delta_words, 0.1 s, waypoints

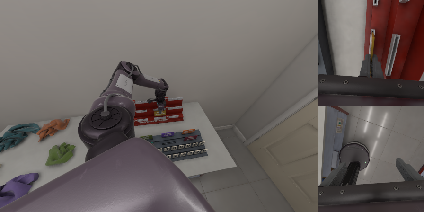R 463 395 -162, 0 100 0, 55 0 -84, 110. L 9 696 591, 0 100 0, -13 0 99, 3. Base. Head 57 46. Camera 839, 0 73 69, 100 0 0

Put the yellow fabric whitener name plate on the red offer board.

R away 1 tipaway 0 L down 20 tipaway 0 close 3 B500500499 E500500
